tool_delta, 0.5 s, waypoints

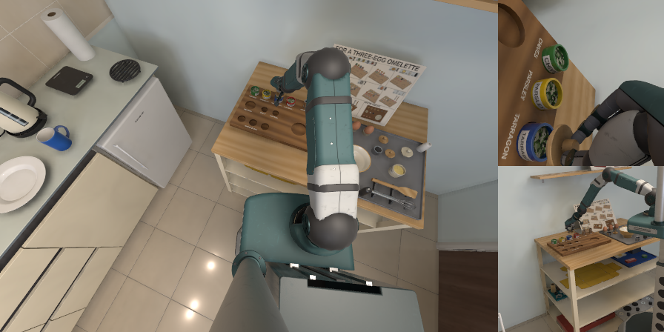R 169 753 745, 40 87 29, -58 0 81, 2, tips 16 36 124, 16 61 125, 7 45 63. Base. Camera 1727, 0 92 39, 100 0 0

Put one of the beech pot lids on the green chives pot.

R551608486493500487498t502513496i502488496m500500500 B500500500
